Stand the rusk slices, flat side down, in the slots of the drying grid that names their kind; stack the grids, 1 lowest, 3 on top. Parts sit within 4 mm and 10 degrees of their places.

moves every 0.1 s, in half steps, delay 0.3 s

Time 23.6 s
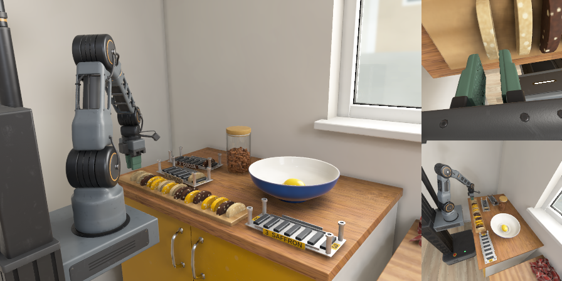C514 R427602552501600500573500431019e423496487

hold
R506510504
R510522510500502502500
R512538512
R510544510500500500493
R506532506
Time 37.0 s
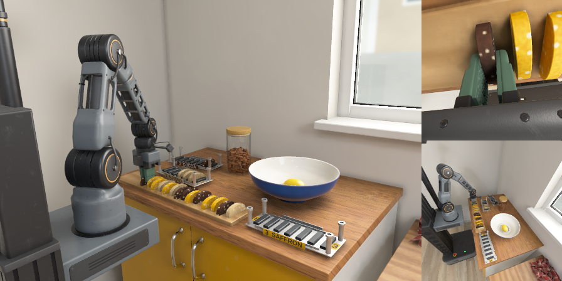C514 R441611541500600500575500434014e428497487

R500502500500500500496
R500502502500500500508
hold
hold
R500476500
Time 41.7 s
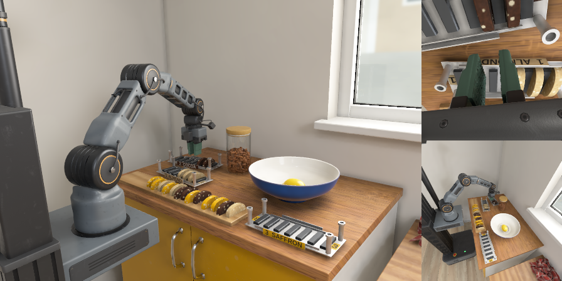C514 R481599583500600501580500440019e448517514

R437500412498502500500
R437500412498502502500
R437500412
R435502412500502500500
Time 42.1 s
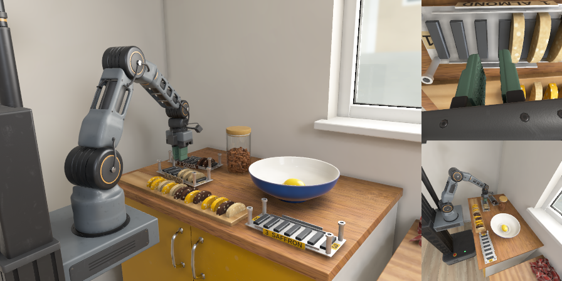C514 R468599565501600501579500439019e439504501

R437504414500502500500
R443506424
R456508438498502502500
R470512457498504500500
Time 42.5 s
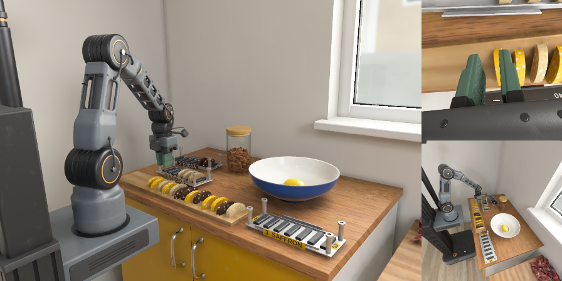C514 R455599547501600501578500438019e431497487

R481514475
R492510490
hold
R500500500
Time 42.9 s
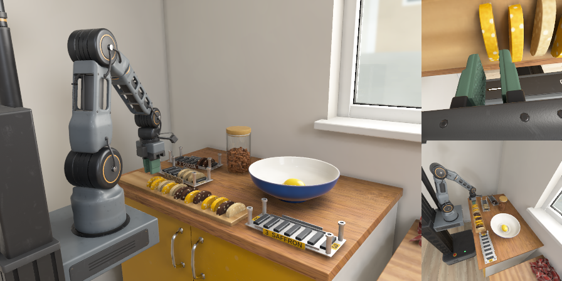C514 R446601535501600500577500436019e426494476

hold
R500500500
R506508504500502502500
R510520508
R510536512
R508544510500500500493
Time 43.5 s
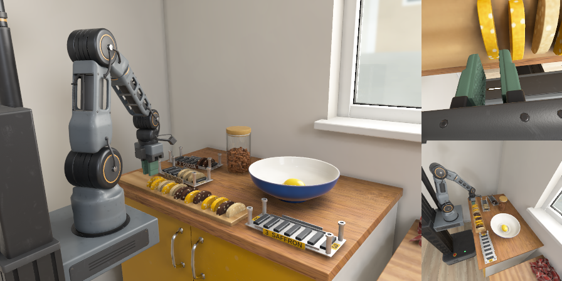C514 R446602534500600500577500436019e426494476

R506532506
R502514502
hold
hold
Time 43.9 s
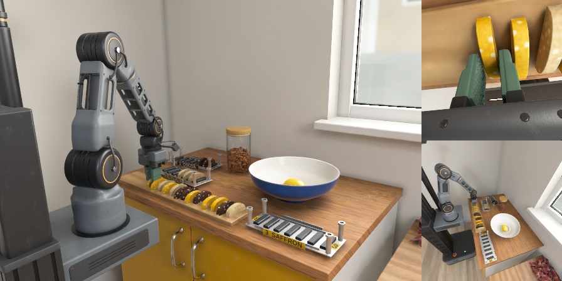C514 R448610536500600500577500436019e429495483

hold
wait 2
R500476502
R504452498
R525436479
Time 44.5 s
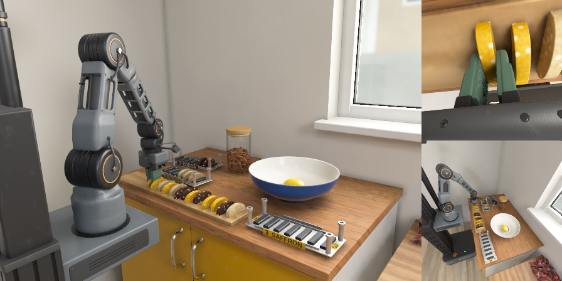C514 R448610536500600500577500436014e430496484

R551438456
R572458437
R582478429498502500500
R585492425
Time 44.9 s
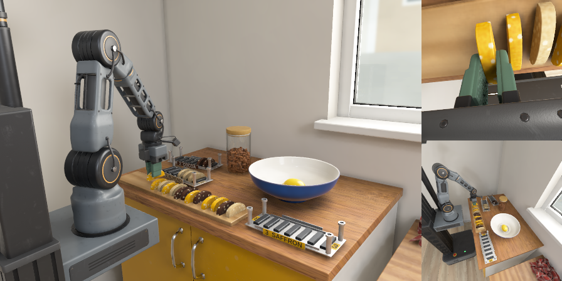C514 R450602535500600500577500436014e428494477

R585498425
R587500423
R587502423
R587502425500502500500
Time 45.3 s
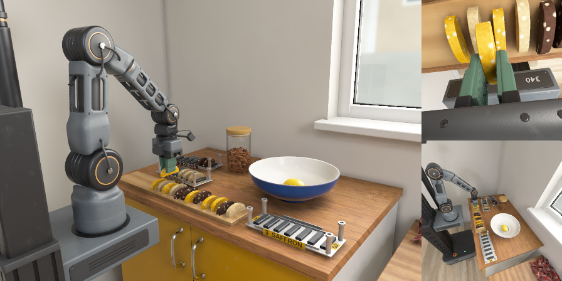C514 R466596521499600500576501435014e426493468

R587502425
R589502423
R587500425
R587500425
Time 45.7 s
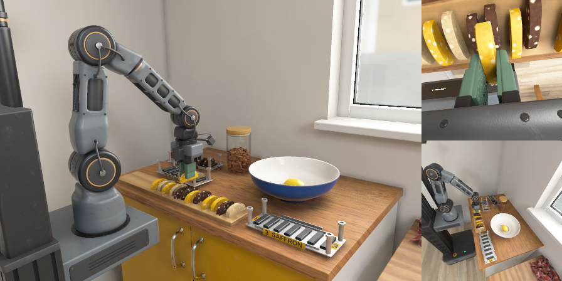C514 R484596506499600500576501435014e429493468

R587502423
R589502423
R589500423498502498500
R587500425
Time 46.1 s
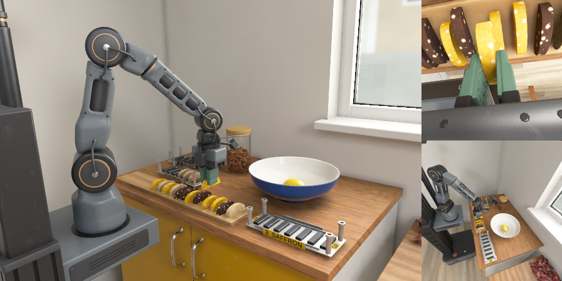C514 R502596490499600500576501434014e438494469

R587502425
R589502423
R591502423
R589502425
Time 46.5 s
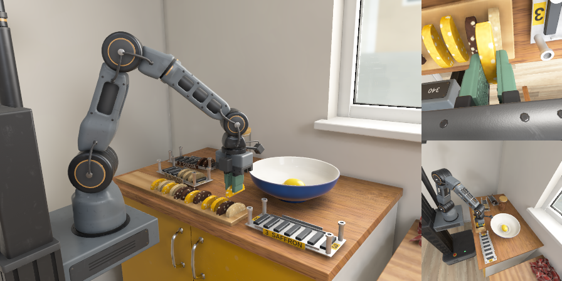C514 R520596474500600500575500434014e450498467

R589502425500502500500
R589502423
R587506423
R587512425500500498500
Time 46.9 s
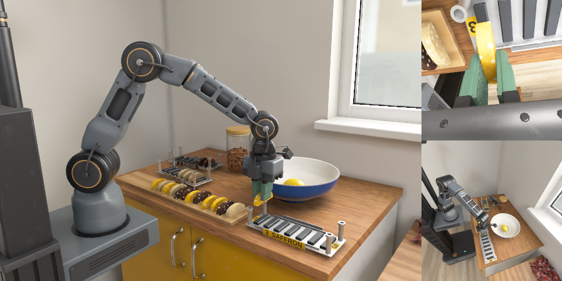C514 R538596458500600500575500434014e464505462

R584522429
R566536444
R543546464
R521548483
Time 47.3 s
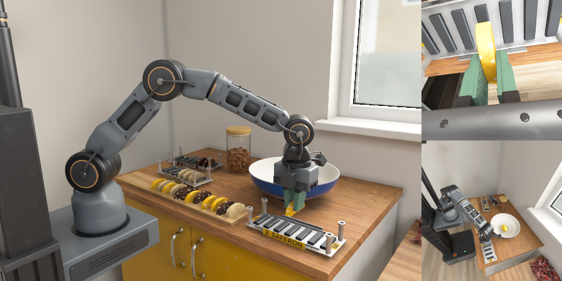C514 R556596443499600500574500433014e477516455

R508544494
R502528500
hold
hold
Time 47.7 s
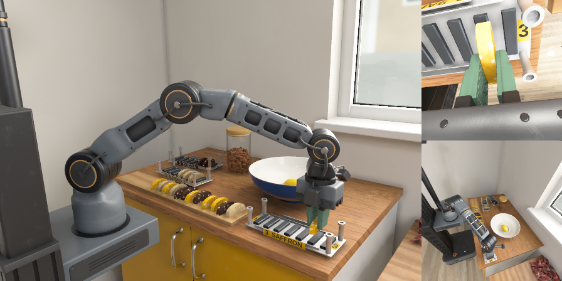C514 R565604434500600500574500433014e486528450

R498500500500502500500
hold
hold
R508506498500498500500
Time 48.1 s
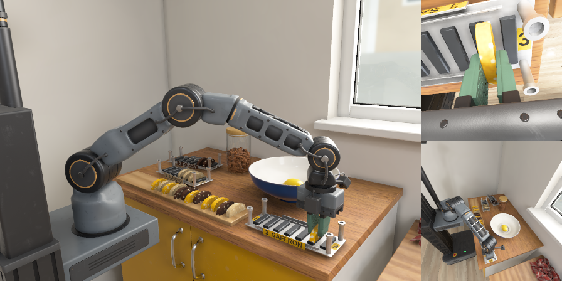C514 R566608434500600500574500433014e487529450

R514512496
R512518496500498500500
R504518498
R500514500
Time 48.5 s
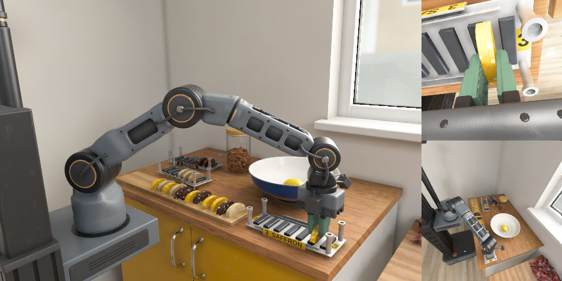C514 R566609434500600500574500433014e488530450

R500510500500500500506
hold
hold
hold
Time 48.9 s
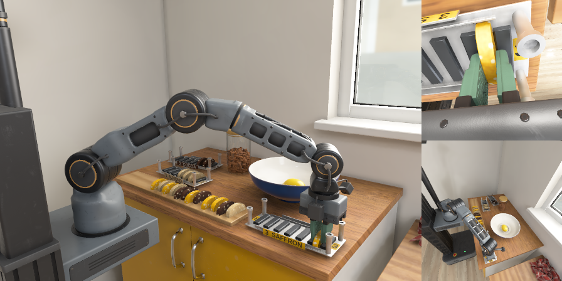C514 R567612433500600500575500434014e489533449

hold
hold
hold
hold
R500476502
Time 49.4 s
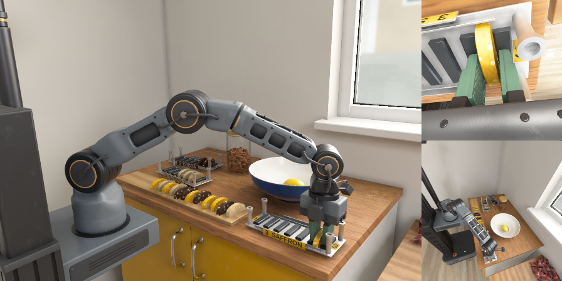C514 R567612433500600500575500434020e489533449

R494450506
R471436523
R443442544
R424460561
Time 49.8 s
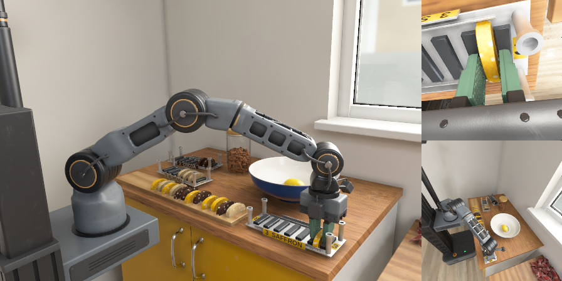C514 R567609434500600500575500434020e489532450

R414480569
R410494573
R408498573
R408500573
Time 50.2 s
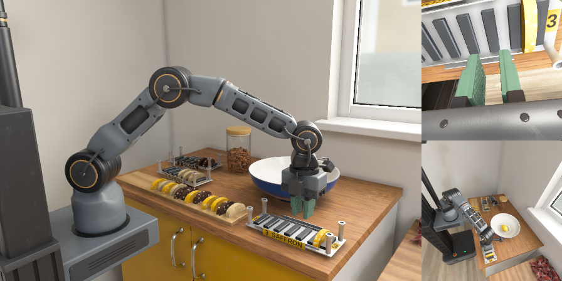C514 R556599443501600500575499434020e480518454

R408500573500498502500
R410500573
R410500573
R410502571
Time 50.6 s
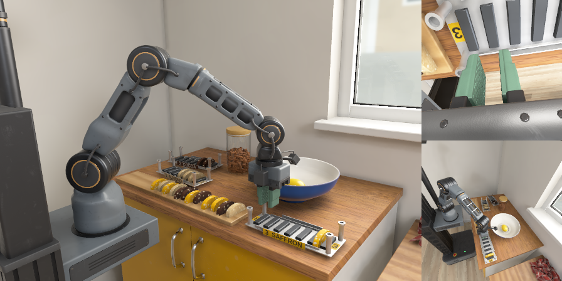C514 R537599458501600500575499434020e466506461

R410502571
R410500571
R410500573
R410500573
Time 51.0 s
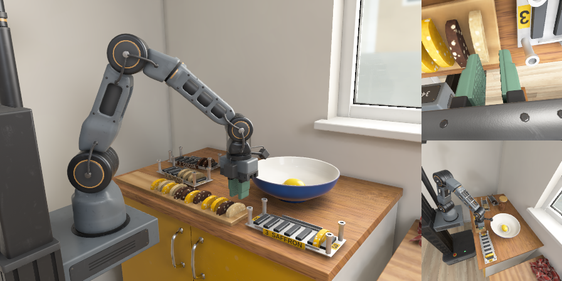C514 R518599473500600500575500434020e452499466

R412500573
R410500573500500500500
R412500571
R410500571
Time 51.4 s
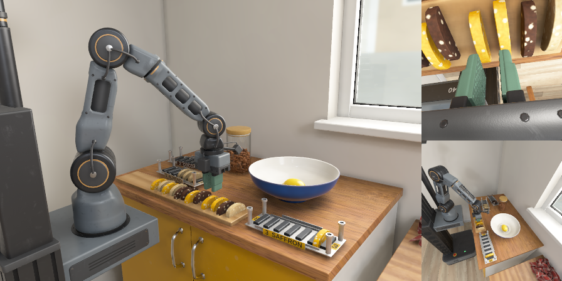C514 R500599488500600500575500434020e439495468

R410500573
R412500573
R412500573
R412502573
